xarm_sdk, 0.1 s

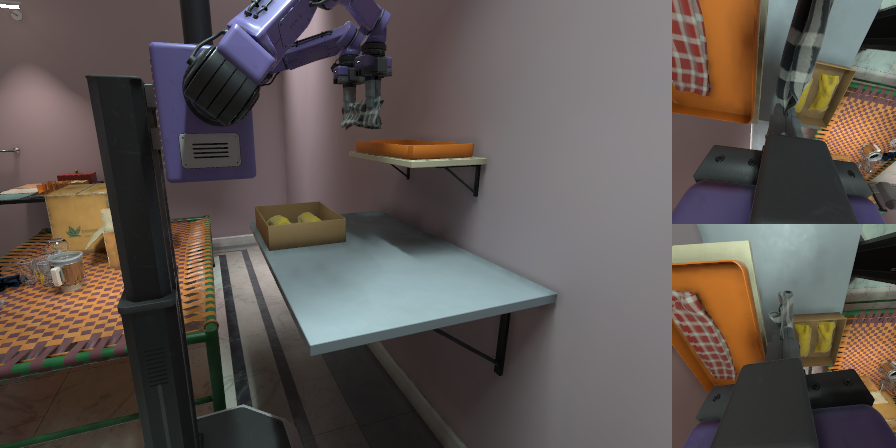R 500 59 1253, 0 -1 -100, -100 -9 0, 4. L 507 239 1252, 1 0 -100, -100 3 -1, 4. Base. Camera 6 -902 1191, 35 90 -26, 93 -37 -1
right.set_servo_cartesian([499.9, 59.3, 1253.2, 180.0, -0.3, -84.6])
right.set_gripper_position(36)
left.set_servo_cartesian([507.1, 239.3, 1252.3, -179.6, 0.1, -91.7])
left.set_gripper_position(37)
base.move(0.0, 0.0, 0.0)

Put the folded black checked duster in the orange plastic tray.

right.set_servo_cartesian([503.6, 59.3, 1251.6, 179.7, -0.3, -84.5])
right.set_gripper_position(0)
left.set_servo_cartesian([510.9, 239.5, 1250.8, -179.9, 0.1, -91.7])
left.set_gripper_position(0)
base.move(48.3, 0.0, -0.1)
